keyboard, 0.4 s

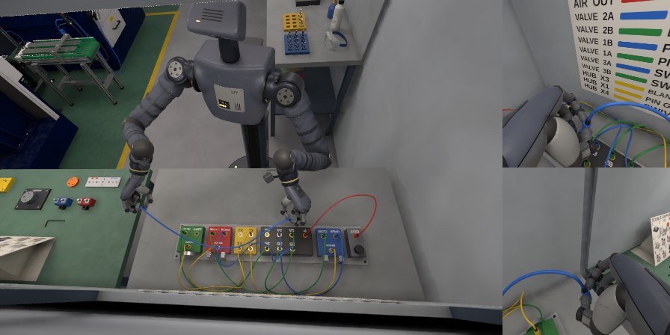R -450 752 265, 25 83 -50, -80 -11 -58, 2, tips 18 34 106, 19 57 108, 6 46 63, -10 43 56, -22 42 51. L 76 776 216, -27 84 -47, -75 12 65, 2, tips 17 -34 106, 18 -57 108, 7 -45 62, -10 -44 56, -22 -42 51. Base. Camera 1053, -7 87 49, 100 8 0

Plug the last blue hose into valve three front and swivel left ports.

R> d22 f7 s76 k6 e5 l10 x2 thumb 1 5 -3 index 1 -4 -2 middle 0 -1 0 L> a4 r7 s49 k6 q8 j11 x2 thumb 0 -1 -1 index 0 1 -1 middle 0 0 1 ring 1 1 1
